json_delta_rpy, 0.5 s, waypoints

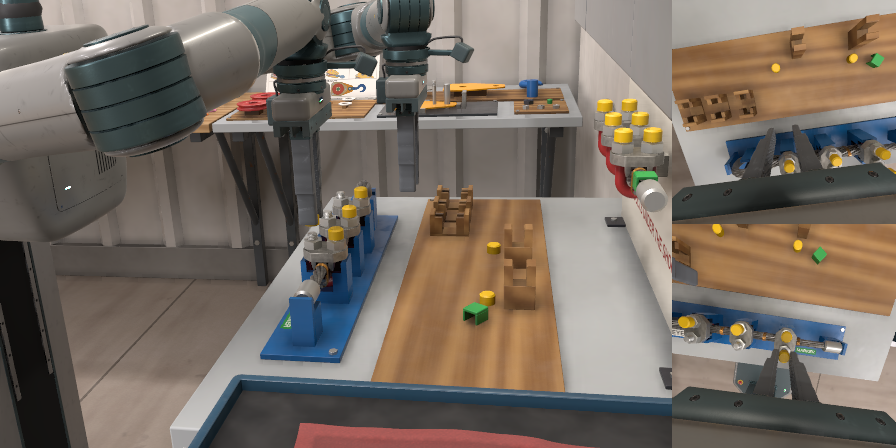R 507 -69 127, 0 0 -100, 6 -100 0, 20. L 607 126 118, -1 -1 -100, 6 -100 1, 32. Camera 818 -1006 447, -27 91 -33, 96 26 -6

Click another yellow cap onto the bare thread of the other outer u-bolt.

{"right": {"position": {"x": -0.2, "y": -0.1, "z": 0.1}, "grip": 0.00}, "left": {"position": {"x": 121.0, "y": 7.3, "z": -52.1}, "rotation": {"roll": 0.1, "pitch": -0.6, "yaw": 0.0}}}
